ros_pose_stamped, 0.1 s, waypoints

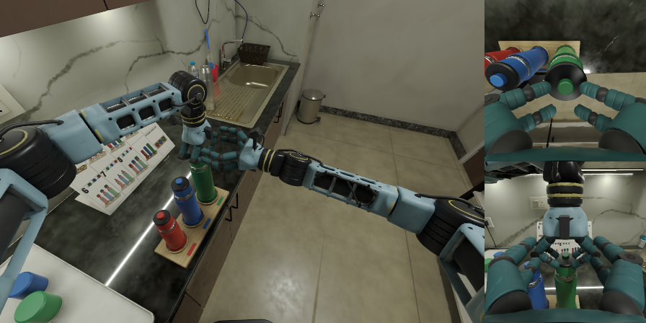R 538 59 1174, 42 91 0, 91 -42 0, 82, tips 19 -49 131, 19 49 131, -19 48 131, -19 -49 131. L 562 111 1105, 0 0 -100, 90 -44 0, 33, tips 19 25 109, 19 -25 109, -19 -20 109, -19 21 109. Base. Camera 134 -3 1545, 68 -2 -74, -3 -100 0
right_pose: {position: {x: 0.5381, y: 0.0587, z: 1.1744}, orientation: {x: -0.595, y: -0.380, z: -0.597, w: 0.381}}
right_gripper: {position: 0.0820}
right_thumb: {thumb_x: 0.0187, thumb_y: -0.0492, thumb_z: 0.1308}
right_index: {index_x: 0.0186, index_y: 0.0489, index_z: 0.1312}
right_middle: {middle_x: -0.0186, middle_y: 0.0485, middle_z: 0.1312}
right_ring: {ring_x: -0.0186, ring_y: -0.0486, ring_z: 0.1314}
left_pose: {position: {x: 0.5621, y: 0.1105, z: 1.1047}, orientation: {x: -0.848, y: -0.530, z: 0.000, w: 0.001}}
left_gripper: {position: 0.0331}
left_thumb: {thumb_x: 0.0187, thumb_y: 0.0246, thumb_z: 0.1088}
left_index: {index_x: 0.0186, index_y: -0.0246, index_z: 0.1088}
left_middle: {middle_x: -0.0186, middle_y: -0.0201, middle_z: 0.1088}
left_ring: {ring_x: -0.0186, ring_y: 0.0205, ring_z: 0.1090}
base: {forward: 0.0000, left: 0.0000, turn_left: 0.000}

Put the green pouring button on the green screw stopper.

right_pose: {position: {x: 0.5388, y: 0.0588, z: 1.1741}, orientation: {x: -0.597, y: -0.377, z: -0.600, w: 0.377}}
right_gripper: {position: 0.0825}
right_thumb: {thumb_x: 0.0187, thumb_y: -0.0500, thumb_z: 0.1306}
right_index: {index_x: 0.0186, index_y: 0.0498, index_z: 0.1310}
right_middle: {middle_x: -0.0186, middle_y: 0.0486, middle_z: 0.1312}
right_ring: {ring_x: -0.0186, ring_y: -0.0489, ring_z: 0.1313}
left_pose: {position: {x: 0.5578, y: 0.1125, z: 1.1170}, orientation: {x: -0.847, y: -0.531, z: 0.000, w: 0.002}}
left_gripper: {position: 0.0266}
left_thumb: {thumb_x: 0.0188, thumb_y: 0.0206, thumb_z: 0.1078}
left_index: {index_x: 0.0186, index_y: -0.0196, index_z: 0.1068}
left_middle: {middle_x: -0.0186, middle_y: -0.0161, middle_z: 0.1068}
left_ring: {ring_x: -0.0186, ring_y: 0.0165, ring_z: 0.1070}
base: {forward: -0.0001, left: 0.0000, turn_left: 0.000}
